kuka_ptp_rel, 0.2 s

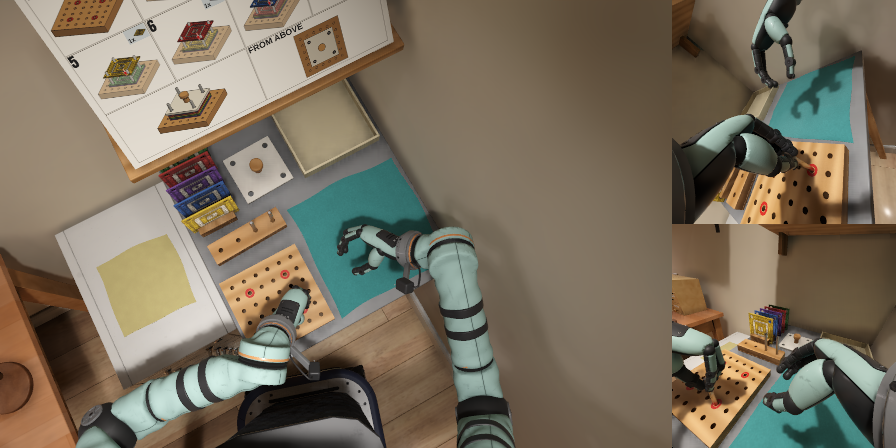R joints 15 18 5 108 93 -103 38, 429 -162 135, -25 59 -77, 92 39 0, 30, tips 13 18 105, 18 60 105, 4 61 105. L joints 37 16 -59 114 40 -102 85, 365 -57 90, 0 -7 -100, -91 42 -3, 0, tips 13 -34 105, 21 -46 106, 5 -42 105. Torso joints 290. Base. Camera 275 -95 1147, 22 -5 -97, -19 -98 1

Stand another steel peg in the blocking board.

R: GRIP(30.3)
L: PTP_REL {A1 -0.41, A2 0.12, A3 -0.95, A4 -1.37, A5 -1.76, A6 2.37, A7 -0.55}
